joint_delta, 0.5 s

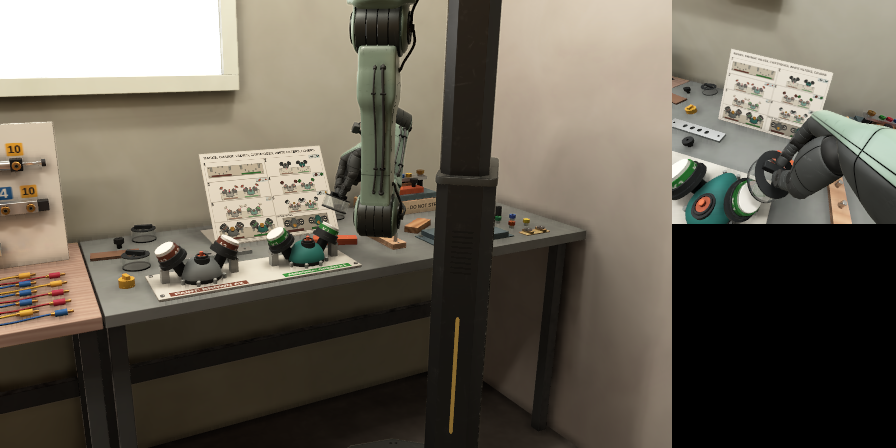R joints 88 -5 134 37 -104 -8, 246 -319 180, 31 26 -91, 59 -81 -3, 0, tips 20 42 149, 22 68 150, 8 54 76, -14 52 68. Torso joints 705. Base. Camera -171 1336 568, 24 -93 -27, -97 -25 0

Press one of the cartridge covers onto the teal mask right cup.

R544450478534523499499t501508498i501491497m500499501r500499501 B500500500
